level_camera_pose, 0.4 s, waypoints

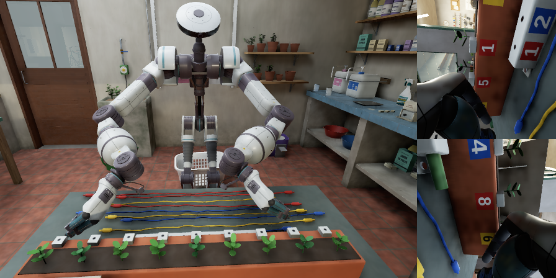R -427 520 508, -78 59 -19, 15 -13 -98, 2, tips 21 42 153, 24 74 155, 8 54 93. L 265 520 585, 81 59 0, -10 13 99, 2, tips 21 -42 153, 24 -74 155, 9 -54 92. Base. Camera 602, 0 39 92, 100 0 0
R393630377422559481515487402002t500500500i500500500m500500500 L566630396581559500490513599002t500500500i500500500m500500500 B500500500

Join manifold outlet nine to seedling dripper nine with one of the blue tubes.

R393640375418553479516486402002 L566640395585553500491515598002
